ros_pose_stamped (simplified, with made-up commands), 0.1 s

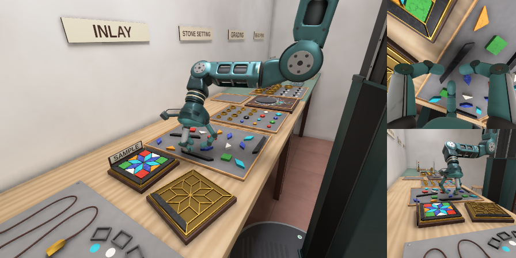R 380 19 38, 0 1 -100, -26 -97 -1, 34, tips 0 -25 136, 22 13 136, -22 13 136. Base. Camera 225 534 352, 27 -87 -41, -96 -27 -5
pose: {position: {x: 0.3804, y: 0.0192, z: 0.0382}, orientation: {x: -0.991, y: 0.131, z: 0.001, w: 0.005}}
gripper: {position: 0.0338}
thumb: {thumb_x: 0.0000, thumb_y: -0.0248, thumb_z: 0.1360}
index: {index_x: 0.0221, index_y: 0.0128, index_z: 0.1365}
middle: {middle_x: -0.0218, middle_y: 0.0126, middle_z: 0.1363}
base: {forward: 0.0000, left: 0.0000, turn_left: 0.000}

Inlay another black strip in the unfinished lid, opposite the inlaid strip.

pose: {position: {x: 0.3809, y: 0.0110, z: 0.0242}, orientation: {x: -0.986, y: 0.165, z: -0.001, w: 0.001}}
thumb: {thumb_x: 0.0000, thumb_y: -0.0242, thumb_z: 0.1359}
index: {index_x: 0.0221, index_y: 0.0126, index_z: 0.1365}
middle: {middle_x: -0.0220, middle_y: 0.0126, middle_z: 0.1362}
base: {forward: -0.0002, left: 0.0000, turn_left: 0.000}
